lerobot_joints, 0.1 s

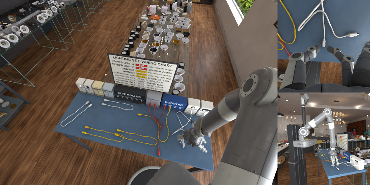R joints -25 47 1 129 7 8 70, 386 162 63, -5 0 -100, 57 -82 -3, 22, tips 0 -24 176, 30 125 157, 0 21 178, -30 125 157. Torso joints 929. Base. Head 48 54. Camera -12 211 968, 39 44 -81, 75 -67 0
{"j1.pos": -24.7, "j2.pos": 47.2, "j3.pos": 0.6, "j4.pos": 128.9, "j5.pos": 6.7, "j6.pos": 7.6, "j7.pos": 69.6, "grip.pos": 14, "thumb_x.pos": 0.0, "thumb_y.pos": -23.6, "thumb_z.pos": 175.6, "index_x.pos": 30.3, "index_y.pos": 125.1, "index_z.pos": 156.7, "middle_x.pos": 0.0, "middle_y.pos": 21.4, "middle_z.pos": 178.0, "ring_x.pos": -30.3, "ring_y.pos": 125.0, "ring_z.pos": 156.7, "t1.pos": 928.8, "forward.pos": 0.0, "left.pos": 0.0, "turn_left.pos": 0.0, "pan.pos": 48.3, "tilt.pos": 54.1}

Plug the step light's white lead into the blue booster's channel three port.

{"j1.pos": -24.7, "j2.pos": 49.7, "j3.pos": 0.8, "j4.pos": 127.3, "j5.pos": 7.3, "j6.pos": 6.4, "j7.pos": 69.8, "grip.pos": 14, "thumb_x.pos": 0.0, "thumb_y.pos": -23.7, "thumb_z.pos": 175.5, "index_x.pos": 30.3, "index_y.pos": 125.5, "index_z.pos": 156.2, "middle_x.pos": 0.0, "middle_y.pos": 21.0, "middle_z.pos": 178.1, "ring_x.pos": -30.3, "ring_y.pos": 125.5, "ring_z.pos": 156.3, "t1.pos": 928.8, "forward.pos": 0.0, "left.pos": 0.0, "turn_left.pos": 0.0, "pan.pos": 48.3, "tilt.pos": 54.1}
